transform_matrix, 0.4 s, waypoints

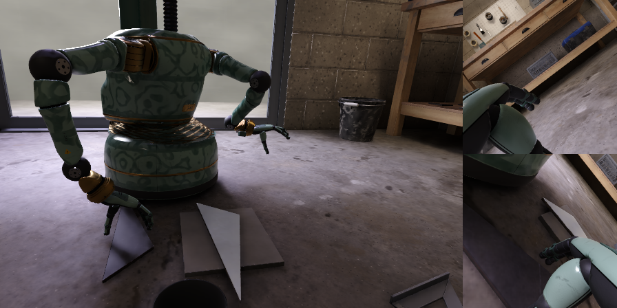R 186 -308 21, 0 0 -100, 57 82 0, 81, tips 12 -11 103, 18 89 104, 3 90 105. L 318 300 142, 56 26 -79, -56 -58 -59, 81, tips 13 10 103, 18 -89 104, 4 -90 105. Camera 739 -711 419, -51 81 -29, 84 54 4
right matrix: -0.823 0.568 -0.001 0.186 0.568 0.823 -0.001 -0.308 0.000 -0.002 -1.000 0.021; gripper: 0.081; thumb: 0.012 -0.011 0.103; index: 0.018 0.089 0.104; middle: 0.003 0.090 0.105
left matrix: 0.614 -0.560 0.557 0.318 -0.769 -0.585 0.260 0.300 0.180 -0.587 -0.789 0.142; gripper: 0.081; thumb: 0.013 0.010 0.103; index: 0.018 -0.089 0.104; middle: 0.004 -0.090 0.105

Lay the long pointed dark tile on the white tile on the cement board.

right matrix: -0.826 0.563 -0.002 0.186 0.563 0.826 -0.003 -0.307 0.000 -0.004 -1.000 0.007; thumb: 0.012 -0.006 0.104; index: 0.018 0.086 0.105; middle: 0.004 0.087 0.105
left matrix: 0.614 -0.560 0.557 0.318 -0.768 -0.586 0.258 0.300 0.182 -0.586 -0.789 0.142; thumb: 0.012 0.010 0.103
